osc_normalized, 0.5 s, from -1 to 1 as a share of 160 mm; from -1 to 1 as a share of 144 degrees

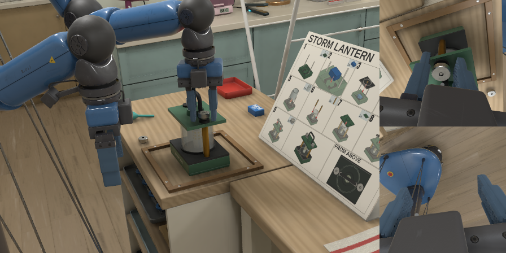R 312 -334 160, 1 0 -100, 0 -100 0, 94. L 500 -116 146, 0 0 -100, -98 22 0, 35. Base. Camera 404 -1067 539, 6 91 -40, 99 -10 -8

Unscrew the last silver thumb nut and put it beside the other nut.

[0.000, 0.000, 0.000, 0.000, 0.000, 0.000, -1.00, 0.001, 0.000, 0.000, 0.001, 0.001, -0.010, 0.74, 0.000, 0.000, 0.000]
